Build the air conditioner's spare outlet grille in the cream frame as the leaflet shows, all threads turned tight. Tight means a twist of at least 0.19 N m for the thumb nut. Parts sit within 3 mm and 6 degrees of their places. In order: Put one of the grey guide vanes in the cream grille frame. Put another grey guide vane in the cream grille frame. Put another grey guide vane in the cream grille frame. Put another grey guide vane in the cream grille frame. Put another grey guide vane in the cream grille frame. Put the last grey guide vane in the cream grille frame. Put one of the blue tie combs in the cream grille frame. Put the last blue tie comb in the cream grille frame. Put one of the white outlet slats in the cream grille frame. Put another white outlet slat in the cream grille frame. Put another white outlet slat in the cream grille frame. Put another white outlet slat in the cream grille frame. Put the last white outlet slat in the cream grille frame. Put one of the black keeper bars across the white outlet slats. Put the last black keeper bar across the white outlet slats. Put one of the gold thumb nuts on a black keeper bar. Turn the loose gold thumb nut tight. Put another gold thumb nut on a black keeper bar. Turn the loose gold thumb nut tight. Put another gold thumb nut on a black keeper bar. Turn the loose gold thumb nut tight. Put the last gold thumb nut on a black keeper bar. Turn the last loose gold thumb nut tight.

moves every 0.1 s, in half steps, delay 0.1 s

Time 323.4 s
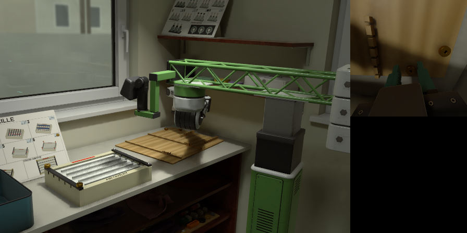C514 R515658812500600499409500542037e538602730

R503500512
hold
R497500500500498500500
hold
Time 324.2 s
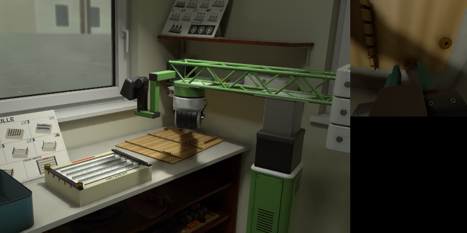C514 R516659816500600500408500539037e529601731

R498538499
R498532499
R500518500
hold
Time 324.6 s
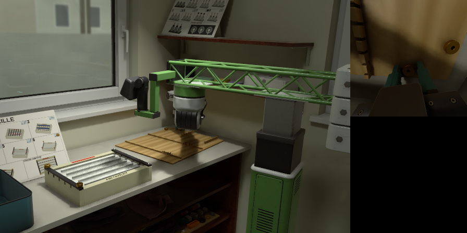C514 R516666816500600500408499540037e530605731

R500500500
R500500500500500500464
hold
hold
hold
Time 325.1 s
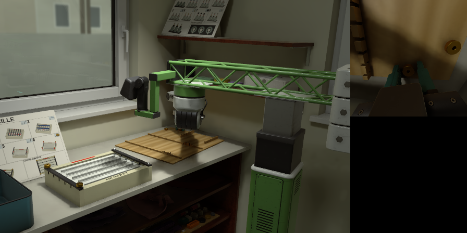C514 R516666816500600500408500540032e530606731

hold
hold
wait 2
R498482496
R495468491500496500500
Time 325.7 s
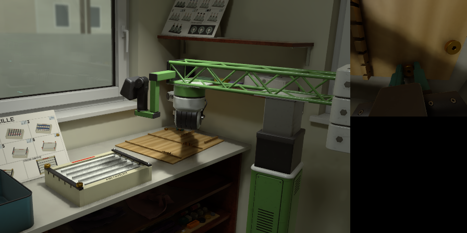C514 R516666816500600500408500540024e530606731

R484466472500490500500
R469474452500484500500
R458482431499478502500
R449490416499472502500e573510476
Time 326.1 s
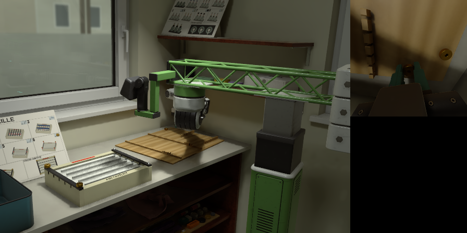C514 R513661812500600501406500535024e541605729

R444498407499468502500e560510479
R441500404497468500500e547508479
R441498404497468500500e532510485
R441494404500468500500e530508485
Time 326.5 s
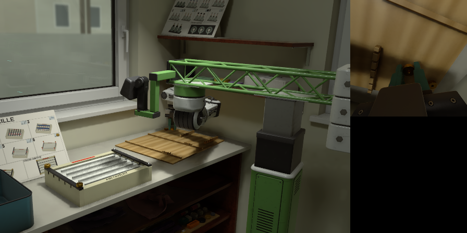C514 R501659792500600501401500513024e554607724

R442490406500468500500e522504489
R443490404497468500500e513502493
R443486404497468500500e504498498
R443486404497468500500
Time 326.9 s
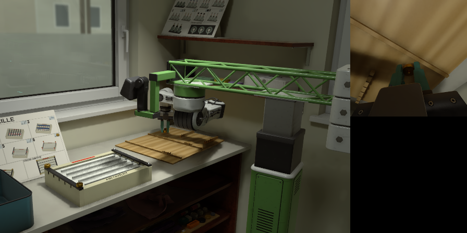C514 R489657772500600501401500490024e559608722

R445484405500468500500
R442482406500468500500
R442480406499468502500e478490511
R444480407497468500500e473484514
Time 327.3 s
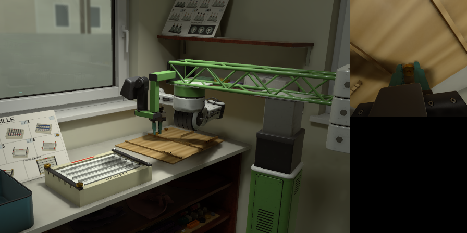C514 R478654752500600501406500467024e558608722

R447480407500468500500e469462516
R445482405500468500500e464452517
R445480405497470500500e457460519
R445480405497470500500e445478521
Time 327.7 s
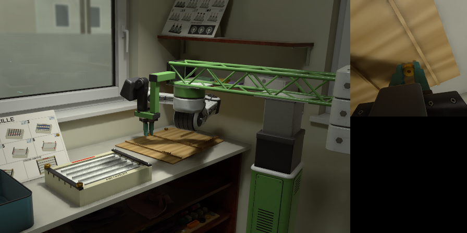C514 R466650732500600501416500446024e551601725

R445484405500468500500e435490520
R447480407500468500500e431484519
R445482405499468502500e425484517
R445482405499470502500e415482514
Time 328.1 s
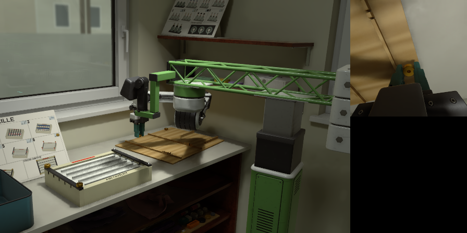C514 R456647715500600501428501430024e538597730

R448484405500470500500
R448484405500470500500
R448486405498468499500
R448488405498470499500e394482495
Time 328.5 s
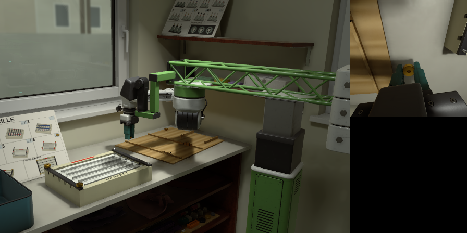C514 R443643692499600501448500414024e519593732

R450492409499472502500
R453498411499472502500
R463508430500478500500
R476516456500486500500
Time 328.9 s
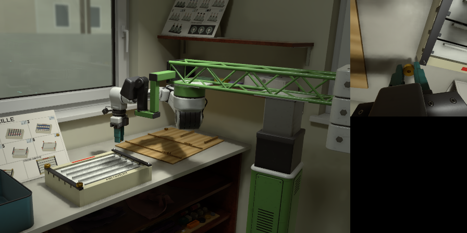C514 R433642673500600500468500405024e497591730

R488514480
R495506493499498502500
R500500497
hold
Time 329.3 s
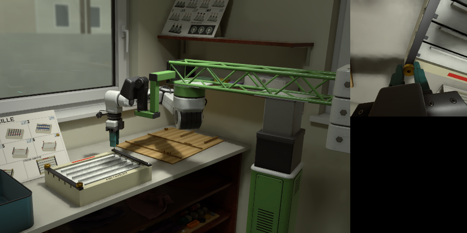C514 R429644667499600500474500403024e490593728

hold
R500500500
R500502500500498497500
R500506500
R500508500
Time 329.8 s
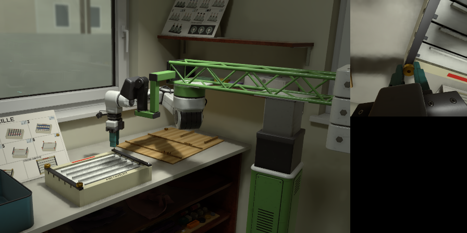C514 R429644666500600500475500403024e489593728

R500508500
R500508500
R500508500
R500508500
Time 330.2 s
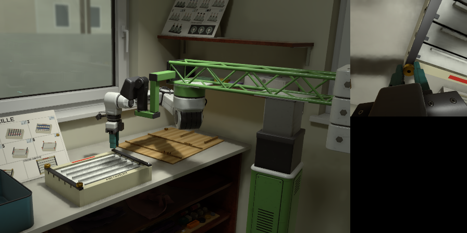C514 R429646666501600500475500403024e489594728

R501506498
R501502498
R501502498
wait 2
R501502498500530500500e498492499
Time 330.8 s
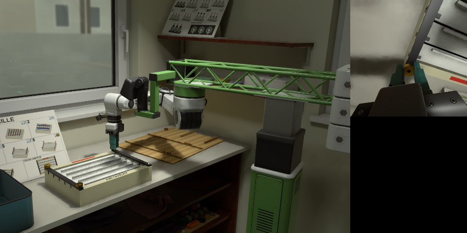C514 R429647667500600500475500403024e489595728

R501502498500574500500
R501502498500602500500e503484500
R501502498500612500500
R501502498500614500500
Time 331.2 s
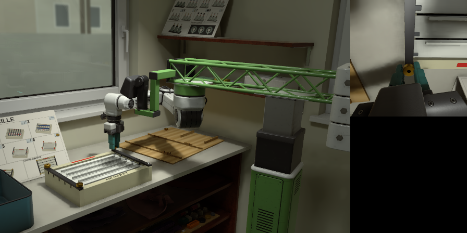C514 R429647667500600500436500423024e489593728

R501502498500614500500e503482500
R501502498500614500500
R501502498498614499500
R501502498498614499500e503484500
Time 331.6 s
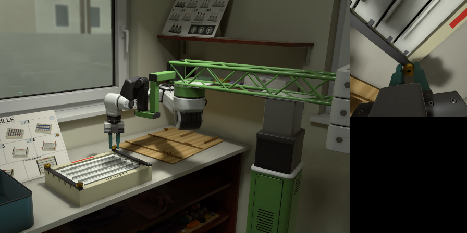C514 R429647666500600500400500494024e490589728

R501502498500614500500
R501502498500614500500
R501502498500612500500e501484498
R501502498498612499500
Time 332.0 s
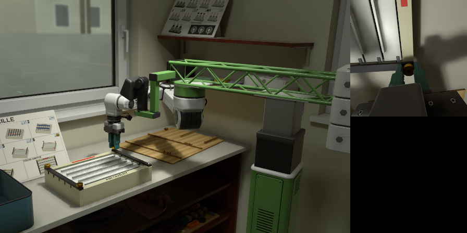C514 R429647667500600500428500569024e490586727

R501502498498614499500
R501502498500614500500e501482498
R501502498500614500500
R501502498500614500500e500482497
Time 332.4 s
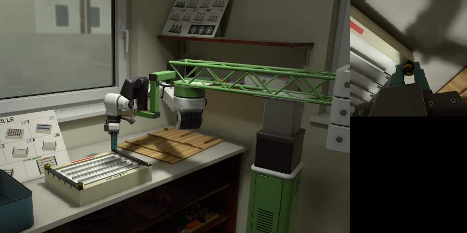C514 R429648667499600500501500600024e490582727

R501502498498614499500
R501502498500612500500e501478496
R501502498500612500500
R501502498500614500500
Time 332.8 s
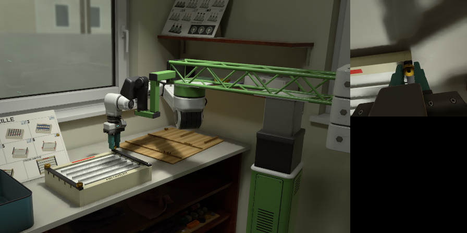C514 R429648667500600501574500567024e490578726

R501502498499614502500e501482496
R501502498499586502500
R501502498498542499500
R501502498498510499500
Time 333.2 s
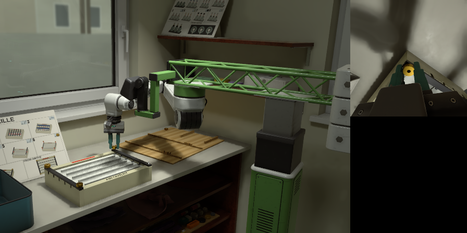C514 R429648667499600501600501499024e491575725

hold
R500500500500500500500
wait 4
R500500500500500500510
R500500500500500500507
hold
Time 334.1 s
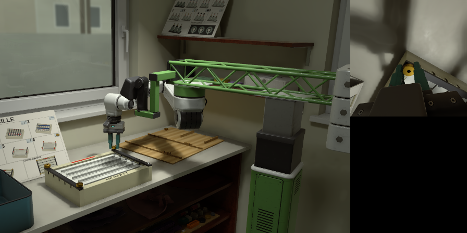C514 R429648667500600500600500494024e491574725

hold
hold
hold
R501500498500478500500
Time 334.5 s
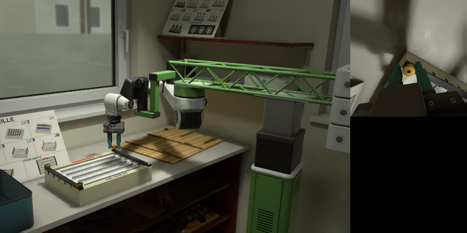C514 R429648667500600500600500494031e491575725

R501502498500434500500
R501502498500400500500
R501500498500388500500e501520506
R500500500500386500500
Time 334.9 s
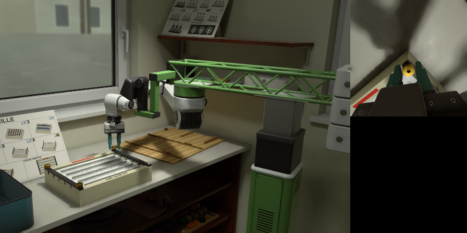C514 R429648666500600500594500534031e490578726

R500500500500384500500e500514503
R500500500500384500500
R500498500500386500500
R500500500500386500500e499516502
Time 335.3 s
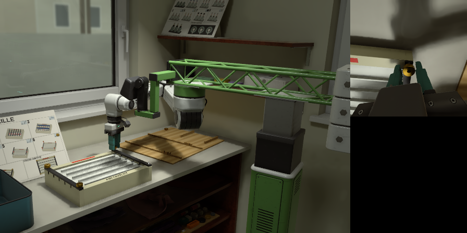C514 R429648666500600500538500593031e491581727

R500500500500386500500
R500500500500386500500
R500500500500386500500e496518502
R500498500502384501500
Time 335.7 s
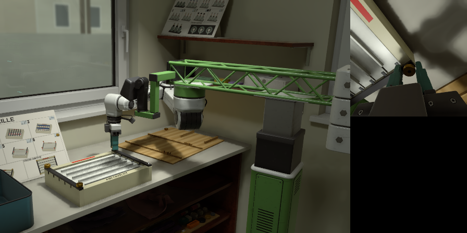C514 R429648666500600499457501590031e490586727

R501500498500384500500
R501500498500386500500e496516499
R500498500500386500500
R500498500500386500500e496512499
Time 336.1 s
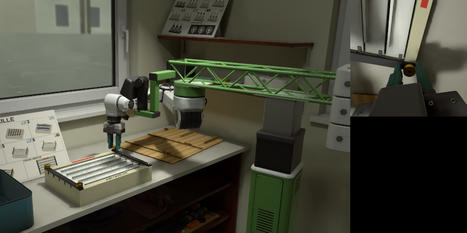C514 R429648666500600499404500529031e490589728

R500500500500386500500
R500500500500384500500e499514502
R500500500500384500500
R500500500502386501500e502508501
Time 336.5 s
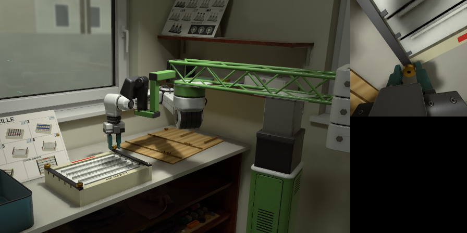C514 R429648666501600499414500448031e489592728

R500500500500386500500
R503498500500386500500
R500498500500386500500e497514500
R500500500500386500500
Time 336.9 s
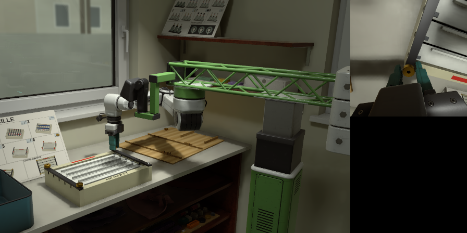C514 R429648666501600500481500402031e489595728

R500500500500384500500e502508501
R500502500500406500500
R500498500500450500500
hold
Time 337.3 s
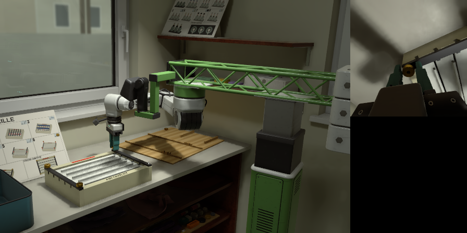C514 R429648666500600501556500417031e489597728

hold
R500500500500500500489
hold
hold
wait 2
